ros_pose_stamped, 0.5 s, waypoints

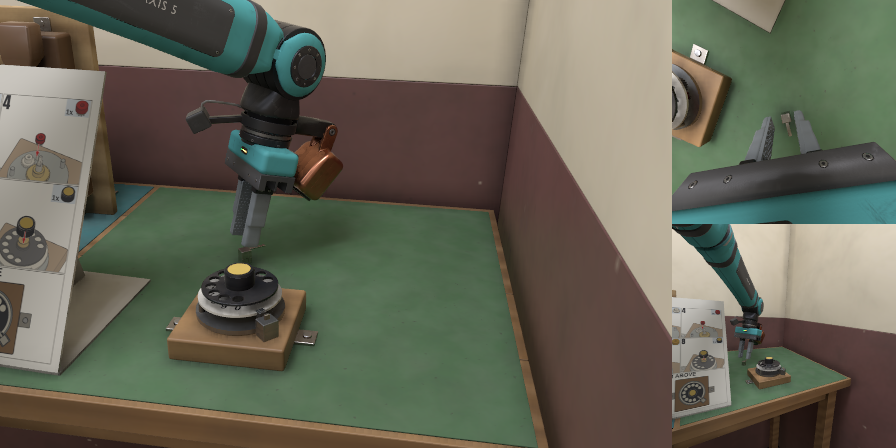R 444 -369 846, -12 22 -97, 89 47 0, 29. Camera -291 -452 1189, 91 -4 -41, -4 -100 2
pose: {position: {x: 0.4442, y: -0.3695, z: 0.8462}, orientation: {x: -0.513, y: -0.849, z: -0.064, w: 0.109}}
gripper: {position: 0.0293}

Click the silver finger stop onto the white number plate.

pose: {position: {x: 0.4451, y: -0.3680, z: 0.8218}, orientation: {x: -0.510, y: -0.851, z: -0.064, w: 0.110}}
